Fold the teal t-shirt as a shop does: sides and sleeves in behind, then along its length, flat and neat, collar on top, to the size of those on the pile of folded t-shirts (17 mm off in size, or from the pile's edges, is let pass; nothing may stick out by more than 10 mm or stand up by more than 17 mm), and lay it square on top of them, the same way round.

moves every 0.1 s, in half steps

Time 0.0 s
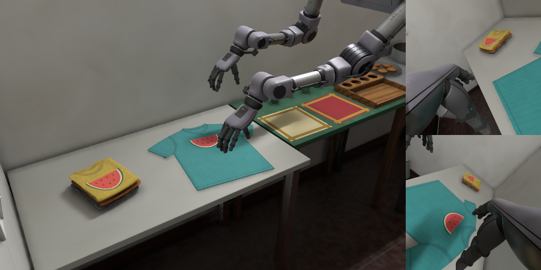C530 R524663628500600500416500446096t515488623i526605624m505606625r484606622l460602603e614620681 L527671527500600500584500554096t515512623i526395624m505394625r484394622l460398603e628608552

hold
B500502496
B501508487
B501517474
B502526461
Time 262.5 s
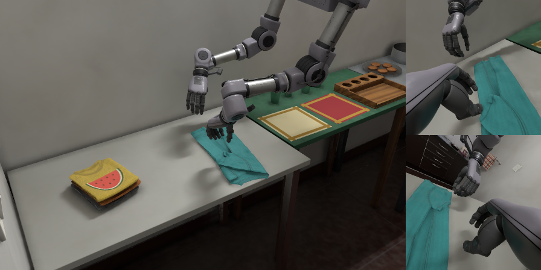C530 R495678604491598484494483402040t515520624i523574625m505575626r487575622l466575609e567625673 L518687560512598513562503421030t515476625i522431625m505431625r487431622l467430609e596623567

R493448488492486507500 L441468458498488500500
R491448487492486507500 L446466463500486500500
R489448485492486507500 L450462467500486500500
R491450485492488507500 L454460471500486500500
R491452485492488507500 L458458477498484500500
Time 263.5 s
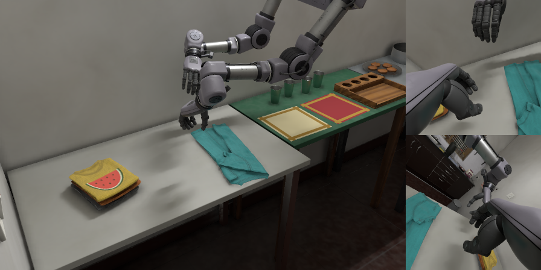C530 R490652595484593467520471406040t515520624i523574625m505575626r487575622l466575609e559622669 L493665548509598515580502441030t515476625i522431625m505431625r487431622l467430609e579612559

R487460479492488507500 L456452497498484500500
R489464479492486507500 L458454499498486500500
R486464477492486507500 L456452503500486500500
R486466477494488506500 L460452503500486500500
R486468477494490506500 L462452504500486500500
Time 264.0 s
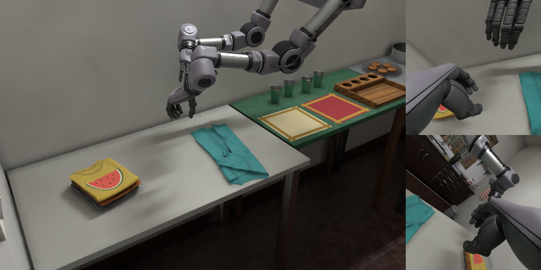C530 R486643588482590460532467411040t515520624i523574625m505575626r487575622l466575609e552619665 L482653548507598516588501452030t515476625i522431625m505431625r487431622l467430609e572607560

R487470479494490506500 L462454508500488500500
R487472479494490504500 L464456508500488500500
R487474479494490504500 L466458508500488498500
R488476477494490504500 L469458510498488498500
R489478479494492504500 L471462510498490500500
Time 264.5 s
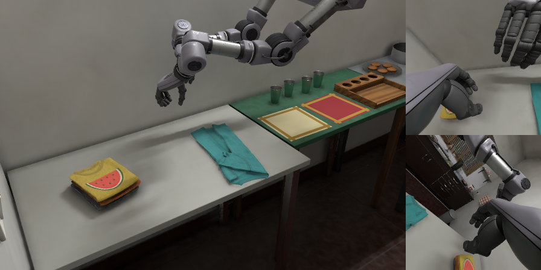C530 R483636582482587454541464416040t515520624i523574625m505575626r487575622l466575609e547614660 L473641550507598516592500461030t515476625i522431625m505431625r487431622l467430609e565601563

R489480481494492504500 L473464510500490500500
R489484483494492504500 L475466510500490500500
R489486485496494504500 L477468510500492500500
R495492492 L488482507
R500496496
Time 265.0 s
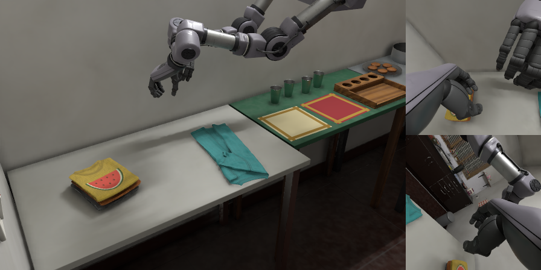C530 R480632579482585450546463420040t515520624i523574625m505575626r487575622l466575609e543611657 L468634552506598516594500467030t515476625i522431625m505431625r487431622l467430609e561597565

hold
hold
hold
B497504494
B493510482
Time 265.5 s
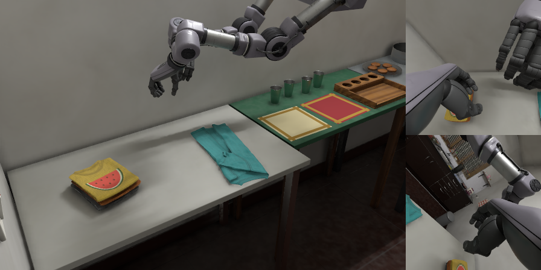C530 R481632580481585450545463419040t515520624i523574625m505575626r487575622l466575609e543611657 L468634553506598516594500466030t515476625i522431625m505431625r487431622l467430609e561597565

B487518468
B482525456
B478532446
B474538435
B471542428
